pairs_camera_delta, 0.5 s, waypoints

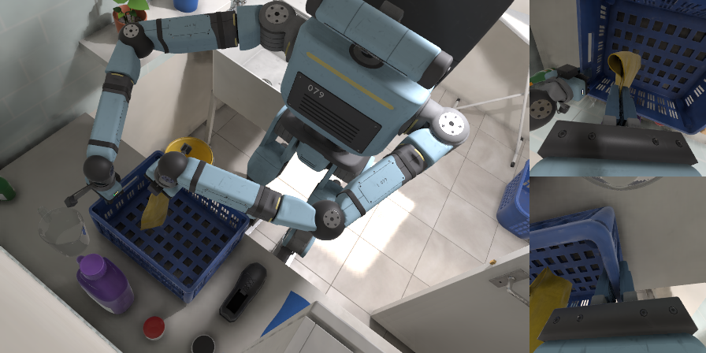R -489 64 1149, -20 49 85, -80 -58 15, 10. L -297 28 1040, -44 30 85, 71 69 13, 3. Camera 2107, 20 -50 -84

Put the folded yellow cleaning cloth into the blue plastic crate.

R: position x=+0 y=+0 z=+0 rotation rx=+0.0 ry=-0.2 rz=-0.1 grip=-10 | L: position x=-20 y=+8 z=+32 rotation rx=+0.1 ry=+0.2 rz=+1.1 grip=-3
